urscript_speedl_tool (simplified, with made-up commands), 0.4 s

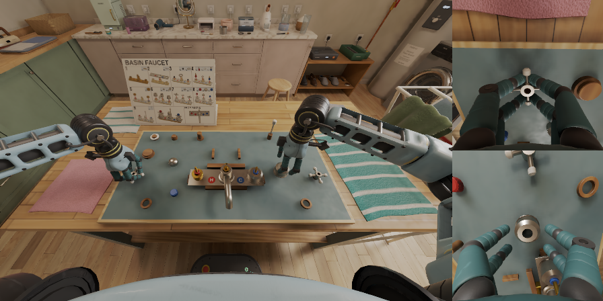R 213 452 305, 1 100 -1, -18 0 -98, 53, tips 18 -35 131, 19 34 131, -19 35 130, -19 -35 131. L -339 486 279, 0 100 0, 0 0 100, 2, tips 18 8 131, 19 -10 131, -19 -8 130, -19 10 130. Base. Head 0 51. Camera 535, 0 78 63, 100 0 0

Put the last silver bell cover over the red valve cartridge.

right: speedl(in_tool([-0.002, -0.001, 0.030, 0.00, 0.00, 0.00]), a=5)
right: rq_move(132)
right: set_thumb([0.000, 0.000, 0.000])
right: set_index([0.000, 0.000, 0.000])
right: set_middle([0.000, 0.000, 0.000])
right: set_ring([0.000, 0.000, 0.000])
left: speedl(in_tool([0.000, 0.000, 0.000, 0.00, 0.00, 0.00]), a=5)
left: rq_move(255)
left: set_thumb([0.000, 0.000, 0.000])
left: set_index([0.000, 0.000, 0.000])
left: set_middle([0.000, 0.000, 0.000])
left: set_ring([0.000, 0.000, 0.000])
set_base([0.000, 0.000, 0.000])
set_head([0.00, 0.00])
